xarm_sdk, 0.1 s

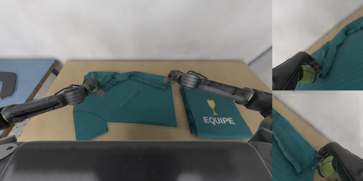R 488 -237 43, 16 -1 -99, 99 -2 16, 12, tips 14 33 124, 21 61 125, 4 61 125, -12 61 122, -27 63 109. L 426 245 49, 24 0 -97, -97 0 -24, 0, tips 17 -49 121, 20 -58 127, 5 -52 124, -12 -48 122, -28 -51 110. Base. Head 0 57. Camera 91 0 548, 54 0 -84, 0 -100 0
right.set_servo_cartesian([488.0, -237.2, 42.8, 170.8, 0.6, 88.8])
right.set_gripper_position(108)
right.move_thumb(14.4, 33.4, 124.2)
right.move_index(20.7, 60.5, 125.2)
right.move_middle(4.2, 60.7, 125.1)
right.move_ring(-12.3, 61.1, 121.8)
right.move_little(-27.3, 62.7, 109.3)
left.set_servo_cartesian([426.3, 244.7, 49.3, -165.9, 0.1, -90.0])
left.set_gripper_position(0)
left.move_thumb(16.6, -48.5, 120.8)
left.move_index(20.5, -57.9, 126.6)
left.move_middle(4.5, -52.5, 124.1)
left.move_ring(-12.3, -48.3, 121.6)
left.move_little(-27.8, -50.8, 109.7)
base.move(0.0, 0.0, 0.0)
head.move(0.0, 57.4)

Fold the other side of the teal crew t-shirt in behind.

right.set_servo_cartesian([485.8, -230.9, 47.3, 171.6, 0.4, 87.9])
right.set_gripper_position(193)
right.move_thumb(15.0, 28.0, 124.2)
right.move_index(20.7, 65.9, 125.2)
right.move_middle(4.3, 65.7, 125.2)
right.move_ring(-12.3, 66.5, 121.8)
right.move_little(-27.3, 68.0, 109.3)
left.set_servo_cartesian([426.2, 244.5, 49.3, -165.9, 0.1, -90.0])
left.move_thumb(20.3, -76.1, 103.7)
left.move_index(19.6, -32.6, 114.8)
left.move_middle(4.9, -44.0, 119.6)
left.move_ring(-12.4, -48.7, 121.6)
left.move_little(-27.8, -51.6, 109.7)
base.move(0.0, -0.1, 0.0)
